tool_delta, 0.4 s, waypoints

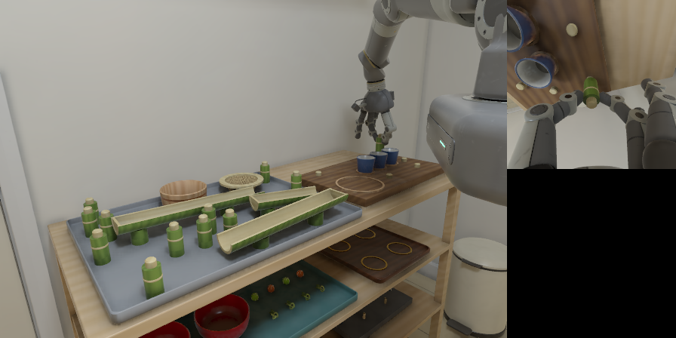R 447 257 1203, 18 98 11, -31 -5 95, 24, tips 0 -25 175, 30 95 177, 0 22 177, -30 95 176. Base. Camera 355, -1 29 96, 100 4 0

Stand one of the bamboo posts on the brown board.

R502499508500501500485t500510496i500500500m500483494r500500500 B500500500
